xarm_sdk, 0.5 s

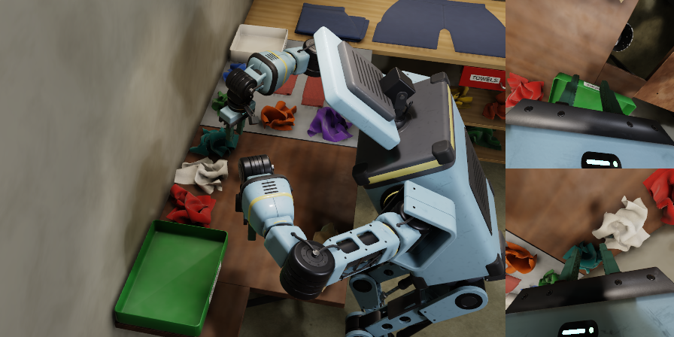R 588 -170 148, 11 -10 -99, 53 85 -2, 36. L 450 238 171, 1 0 -100, -18 98 0, 39. Base. Camera 260 1348 1387, 13 -74 -67, -98 -20 3
right.set_servo_cartesian([588.0, -170.4, 148.3, -178.7, 8.5, 148.3])
right.set_gripper_position(280)
left.set_servo_cartesian([449.9, 237.9, 170.5, 179.8, 0.4, -169.8])
left.set_gripper_position(302)
base.move(0.0, 0.0, 0.0)

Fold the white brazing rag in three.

right.set_servo_cartesian([670.3, -178.2, 95.4, -180.1, 14.8, 134.1])
right.set_gripper_position(257)
left.set_servo_cartesian([449.6, 237.6, 170.1, 179.8, 0.4, -169.8])
